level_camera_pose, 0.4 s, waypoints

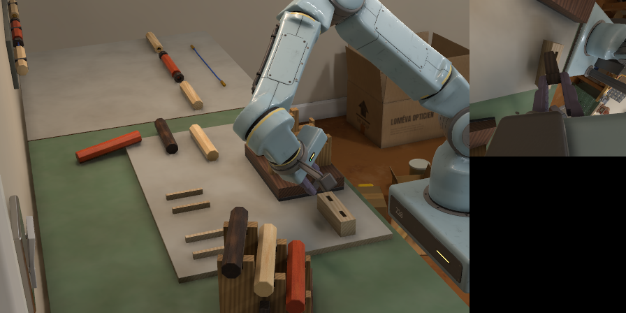R 114 658 1187, 44 82 37, 54 -57 62, 18. Camera 751, -2 45 89, 100 4 0
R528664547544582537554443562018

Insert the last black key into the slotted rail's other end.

R535663543565570530503458591000
